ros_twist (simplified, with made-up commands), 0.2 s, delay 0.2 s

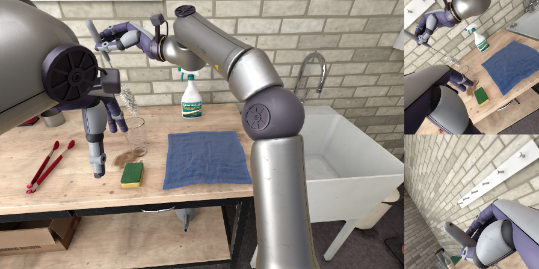R 667 -181 443, 39 90 -20, 89 -32 32, 17, tips 18 34 137, 24 68 138, 6 67 138, -13 65 133. L 382 -89 323, 0 0 -100, -85 52 0, 106, tips 17 12 136, 28 -115 137, 6 -116 138, -18 -116 134. Camera 41 -52 560, 65 -48 -58, -59 -80 0

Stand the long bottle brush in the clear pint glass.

right_twist: {linear: {x: 0.041, y: 0.007, z: -0.053}, angular: {x: 0.06, y: 0.14, z: -0.02}}
right_gripper: {position: 0.002}
right_thumb: {thumb_x: 0.000, thumb_y: 0.000, thumb_z: 0.000}
right_index: {index_x: 0.000, index_y: 0.000, index_z: 0.000}
right_middle: {middle_x: 0.000, middle_y: 0.000, middle_z: 0.000}
right_ring: {ring_x: 0.000, ring_y: 0.000, ring_z: 0.000}
left_twist: {linear: {x: 0.000, y: 0.000, z: 0.000}, angular: {x: 0.00, y: 0.00, z: 0.00}}
left_gripper: {position: 0.106}
left_thumb: {thumb_x: 0.000, thumb_y: 0.000, thumb_z: 0.000}
left_index: {index_x: 0.000, index_y: 0.000, index_z: 0.000}
left_middle: {middle_x: 0.000, middle_y: 0.000, middle_z: 0.000}
left_ring: {ring_x: 0.000, ring_y: 0.000, ring_z: 0.000}
